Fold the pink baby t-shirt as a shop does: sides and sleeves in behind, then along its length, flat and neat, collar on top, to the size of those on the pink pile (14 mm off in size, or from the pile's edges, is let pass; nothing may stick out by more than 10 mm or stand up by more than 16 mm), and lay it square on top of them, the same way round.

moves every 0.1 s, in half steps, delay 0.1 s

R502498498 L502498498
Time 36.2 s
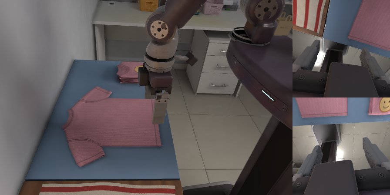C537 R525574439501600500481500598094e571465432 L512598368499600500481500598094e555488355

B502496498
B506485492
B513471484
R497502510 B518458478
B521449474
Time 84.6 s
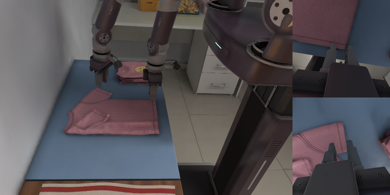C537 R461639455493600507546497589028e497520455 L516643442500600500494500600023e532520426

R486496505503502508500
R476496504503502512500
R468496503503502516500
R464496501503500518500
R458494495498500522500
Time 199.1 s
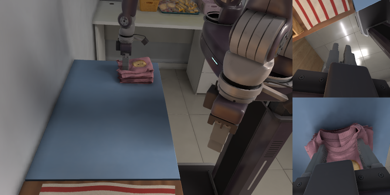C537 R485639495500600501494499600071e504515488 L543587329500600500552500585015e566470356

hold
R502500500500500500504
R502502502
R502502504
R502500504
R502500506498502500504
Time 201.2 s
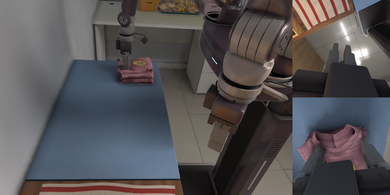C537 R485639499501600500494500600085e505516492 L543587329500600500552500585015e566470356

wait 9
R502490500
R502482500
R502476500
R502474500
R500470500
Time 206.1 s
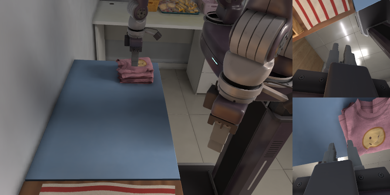C537 R495622471500600508494492599028e514498466 L543587329500600500552500585015e566470356

R487530487504500500500
R489530491504500500496
R489530493504500502500
R488530495504500502500
R490530497504500500500
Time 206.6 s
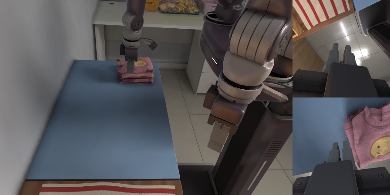C537 R492631469499599512494488599011e512507462 L543587329500600500552500585015e566470356

R490530497504500500496
R492532497504500500500
R494530498504500502495
R496528498504500502500
R496524500504500502500
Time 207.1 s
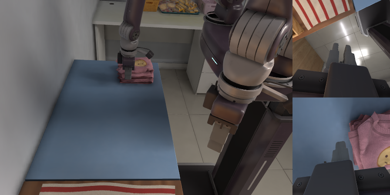C537 R489639468499599516494484599000e510516460 L543587329500600500552500585015e566470356

R498520500
R498516500502500500500
R498510500
hold
hold
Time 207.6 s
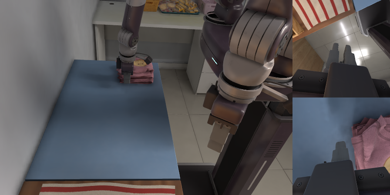C537 R488643468499598518494482598000e510520459 L543587329500600500552500585015e566470356

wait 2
R502498502
R502498506
R501498508
R501498510
R501498510
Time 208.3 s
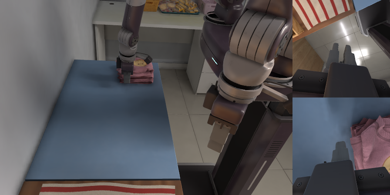C537 R488643469499598518494482598000e510520460 L543587329500600500552500585015e566470356

R501498510
R501498508
R501498508
R501496510
R501496510
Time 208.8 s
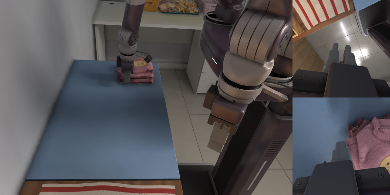C537 R488643471499598518494482598000e510520462 L543587329500600500552500585015e566470356

R501494508
R501494508
R501494508
R501496508
R501496508
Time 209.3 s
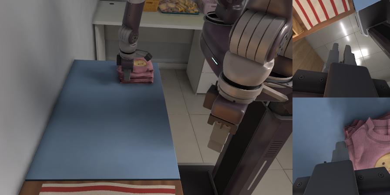C537 R488642473499598518494482598000e510519464 L543587329500600500552500585015e566470356

R501496510
R501496510
R501498510
R499498508
R502498506
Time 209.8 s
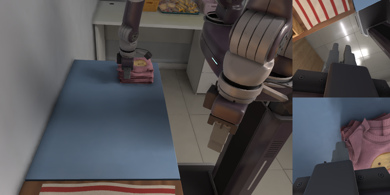C537 R488642475499598518494482598000e510518465 L543587329500600500552500585015e566470356

hold
hold
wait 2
R501498492
R501494484
R503492484
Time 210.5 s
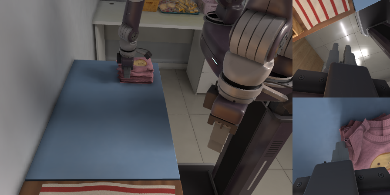C537 R488641475499598518494482598000e510518464 L543587329500600500552500585015e566470356

R503488488500500500510
R504486494498500500509
R506482500496500500510
R510478505496500500500
R510474505496500500507
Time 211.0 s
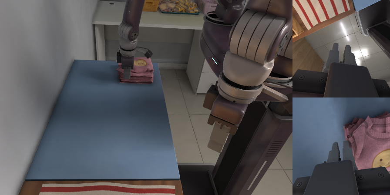C537 R489638473499599516494484598015e511514464 L543587329500600500552500585015e566470356

R510470505494500500500
R513470507494500500509
R513470509496500500500
R515470509496500500508
R515470509496500500500
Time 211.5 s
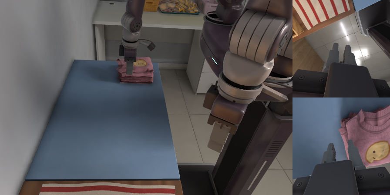C537 R491631474499599512494488599039e512506467 L543587329500600500552500585015e566470356

R515472511496500500508
R513474513496500500500
R513474515496500500508
R515476517496500500500
R515476519496500500507
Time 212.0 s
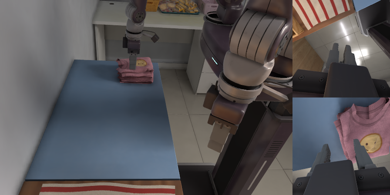C537 R495624477499600508494492599055e514499471 L543587329500600500552500585015e566470356

R515476519496500500500
R514476521496500500508
R514478523
R512480523498500500506
R512480523498500500500
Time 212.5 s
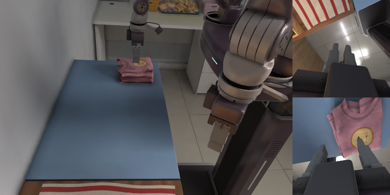C537 R498618482499600505494495600076e516493477 L543587329500600500552500585015e566470356

R512482523498500498506
R512482523498500498500
R512484521498500500505
R510486521
R509488519498500500503
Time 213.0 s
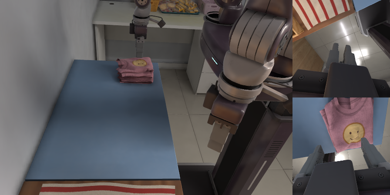C537 R501614488499600502494498600087e518489482 L543587329500600500552500585015e566470356

R509488517
R509490515498500500500
R505494510
hold
hold
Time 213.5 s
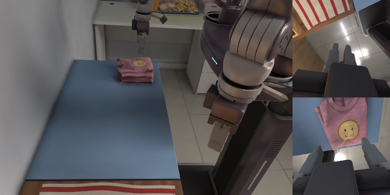C537 R502612491499600501493499600090e520487485 L543587329500600500552500585015e566470356

hold
R496500498500500500495
R490504495500500500488
R484506495
R480508494500500500492
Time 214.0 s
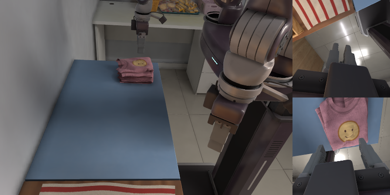C537 R501612491500600501494499600078e519488484 L543587329500600500552500585015e566470356

R481510492
R481512492500500500490
R479514492
R477514492500500502489
R479516492
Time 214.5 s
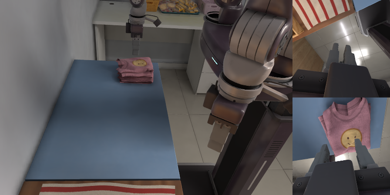C537 R495616489500600501494499600049e515492483 L543587329500600500552500585015e566470356

R479518492500500500489
R478520494
R480520494500500500489
R485522493
R485522493500500502488
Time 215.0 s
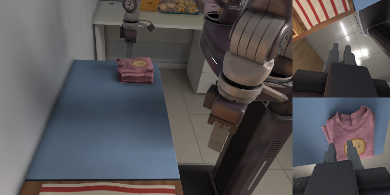C537 R489621487500600501494499600027e510498481 L543587329500600500552500585015e566470356

R484522495
R488522495500500500494
R490522495
R492524495
R492522497500500502500
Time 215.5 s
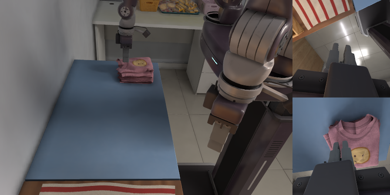C537 R485628486500600501494499600008e506505480 L543587329500600500552500585015e566470356

R494522498
R496522498
R498524498500500500492
R498522500
R498520500
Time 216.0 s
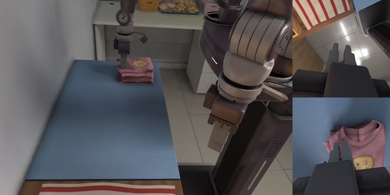C537 R484634485500600501494499600000e504511480 L543587329500600500552500585015e566470356

R498516500
R500512498
R500506500
R502502500
hold
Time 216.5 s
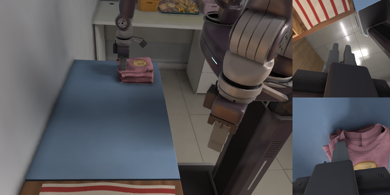C537 R483638485500600501494499600000e503514480 L543587329500600500552500585015e566470356

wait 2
R502500500
R502502500
R502504500
R500504500
hold
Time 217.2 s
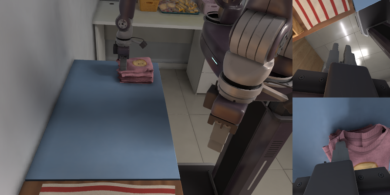C537 R483639485500600501494499600000e503514480 L543587329500600500552500585015e566470356

hold
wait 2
R502498498
R502498494
R503500492
R501500492
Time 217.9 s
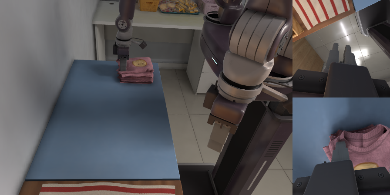C537 R483639484500600501494499600000e502514480 L543587329500600500552500585015e566470356

R501498492
R501498492
R502498494
R502500494
R501500492
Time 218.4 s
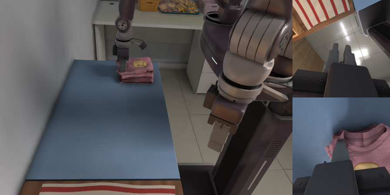C537 R483639482500600501494499600000e502514478 L543587329500600500552500585015e566470356

R501500492
R501498492
R500498494
hold
R502500498
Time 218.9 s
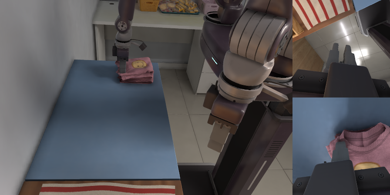C537 R483639481500600501494499600000e502514477 L543587329500600500552500585015e566470356

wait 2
R502496500
R502488500
R502480500
R502472500
R502468500
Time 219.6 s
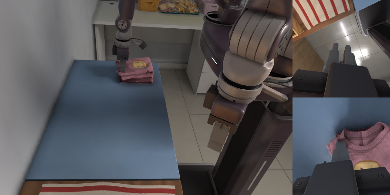C537 R483636481500600501494499600000e503511477 L543587329500600500552500585015e566470356

R502468504
R501468512
R504468524
R507470535500498500500
R507476541
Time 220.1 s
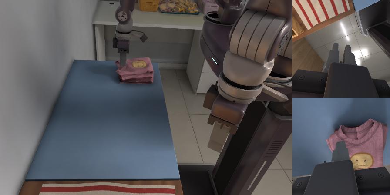C537 R483628484500600501493499600000e507504480 L543587329500600500552500585015e566470356

R507484543500498500500
R505492542500498500500
R505496541500496500500
R503498538
R503498536500498500500
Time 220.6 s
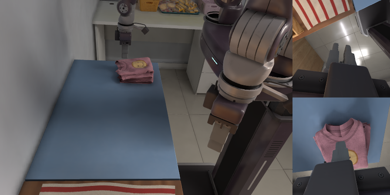C537 R484625494500600500491500600000e509503487 L543587329500600500552500585015e566470356

R503498534500498500500
R503498532
R502498526502498500500
R500498522502498500500
R501498512
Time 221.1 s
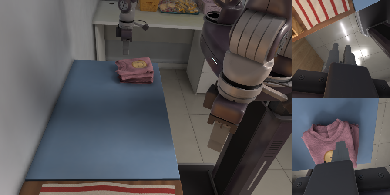C537 R485625503500600500489500599000e510504492 L543587329500600500552500585015e566470356

hold
hold
R502498500
hold
R502502500
R502508500
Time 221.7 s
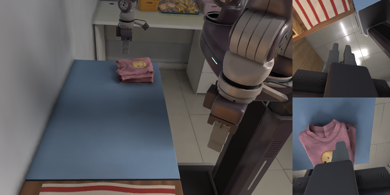C537 R485626504500600501489499599000e510504493 L543587329500600500552500585015e566470356

R502514500
R502516500
R502518500
R502518502
R502520502
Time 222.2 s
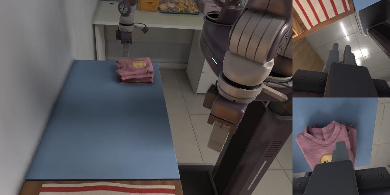C537 R484630504500600501489499599000e509508493 L543587329500600500552500585015e566470356

R502522500
R502522500
R502520500
R502518500
R502516500
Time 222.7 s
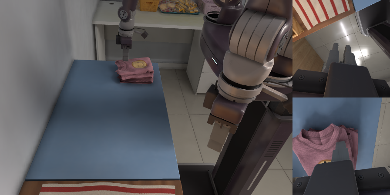C537 R484636504500600501489499599000e507513494 L543587329500600500552500585015e566470356

R502514500
R502510500
hold
R502502500
R502500500
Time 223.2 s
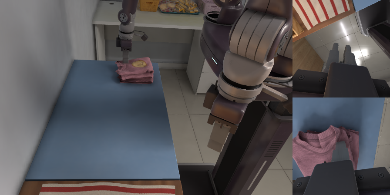C537 R485639504500600501489499599000e506515495 L543587329500600500552500585015e566470356

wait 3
R502500502
R502500504500502500500
R504498504
R504498504500504500500
R504500506
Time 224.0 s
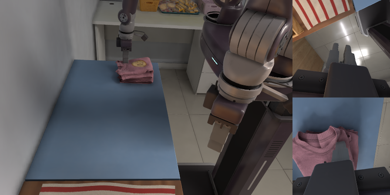C537 R485638505500600501490499599000e506515495 L543587329500600500552500585015e566470356

R504500506500502500500
R504498506500502500500
R504498504500504500500
R504500504
R504500504
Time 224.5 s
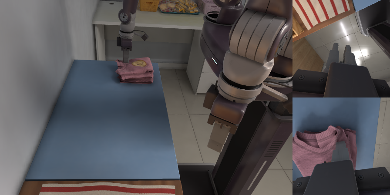C537 R485639506500600500493500600000e507516496 L543587329500600500552500585015e566470356

R504498504500502502500
hold
hold
hold
hold
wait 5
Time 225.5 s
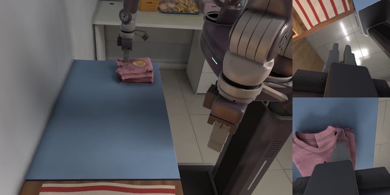C537 R485639507499600500494500600000e507515497 L543587329500600500552500585015e566470356

hold
hold
R502500500
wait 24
R500498498500498500500
R500498494
R500500494500498500500
R502500494500498500500
R503498492
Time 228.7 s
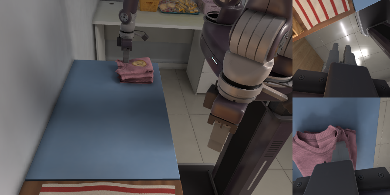C537 R485639506500600500492500600000e507516496 L543587329500600500552500585015e566470356

R501498492500498500500
R501500492
R500500494500498500500
R502498494500498500500
R502494496
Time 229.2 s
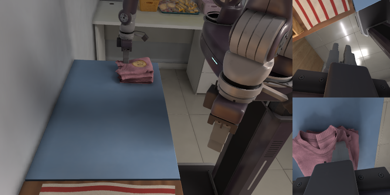C537 R485639504500600500491500600000e506515495 L543587329500600500552500585015e566470356

R502490498
R502484500
R502482500
R502482500
R502484502
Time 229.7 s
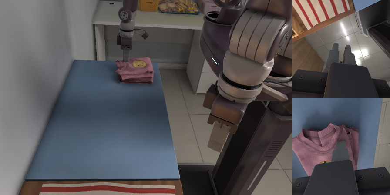C537 R485635504500600500491500600000e507512494 L543587329500600500552500585015e566470356

R502486502
R504488500498500500510
R504492500496498500507
R504494500492498499508
R504494502490500499500
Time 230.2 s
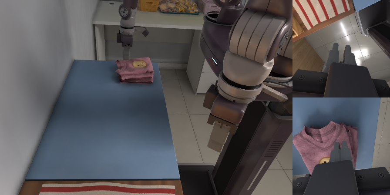C537 R485633504500600497490503599009e508511495 L543587329500600500552500585015e566470356

R504494502490500499505
R504496504490500499500
R504496502490500499504
R504496504490500499500
R504496504492498499504
